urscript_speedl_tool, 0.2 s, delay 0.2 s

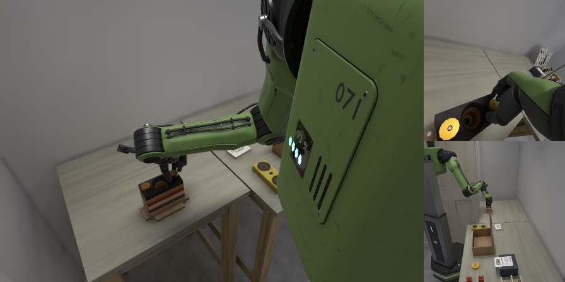R -128 562 555, 0 100 -1, 32 1 95, 32, tips 15 24 124, 23 71 125, 6 71 125, -10 42 59. Base. Camera 686, -1 62 78, 100 2 0

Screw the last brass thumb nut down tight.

speedl(in_tool([-0.001, -0.005, 0.001, -0.02, -0.01, -1.76]), a=5)
rq_move(161)
set_thumb([0.000, 0.000, 0.000])
set_index([0.000, 0.000, 0.000])
set_middle([0.000, 0.000, 0.000])
set_ring([0.000, 0.001, 0.005])
set_base([0.000, 0.000, 0.00])
